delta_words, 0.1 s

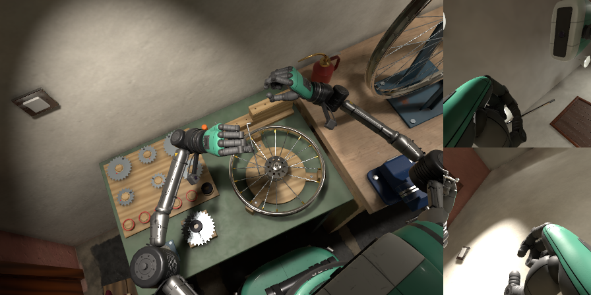R 29 803 515, -98 19 0, -18 -98 12, 12, tips 17 28 107, 17 66 108, 6 43 74, -10 40 66, -21 39 60. L -1 715 303, 100 0 -5, 2 91 41, 0, tips 17 -38 106, 19 -51 108, 7 -45 65, -10 -43 57, -22 -42 52. Base. Camera 1181, -10 91 39, 99 11 0

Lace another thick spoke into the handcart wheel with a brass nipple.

R right 12 down 41 away 33 tipnear 7 cw 12 tipright 8 open 1t500500500i500500500m500500500r500500500l501500499 L right 0t500497498i500503498m500500500r500500500l501501500 B500500500
